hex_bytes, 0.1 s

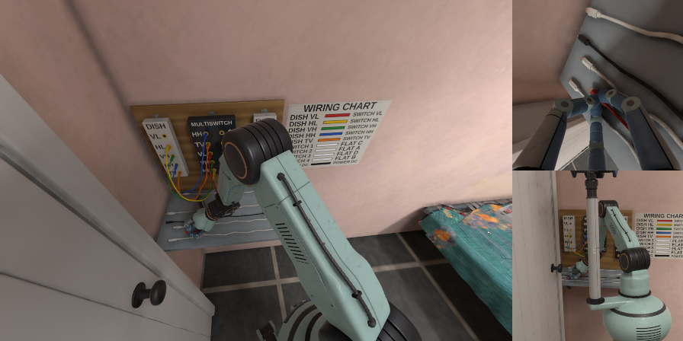R -277 684 351, -69 71 -8, 71 70 9, 0, tips 0 -3 144, 9 2 147, -9 2 146. Base. Head -25 43. Camera 1544, 0 69 73, 100 0 0

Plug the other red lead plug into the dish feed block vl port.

800800800800800800B77800800800800800800800800800800800800800800
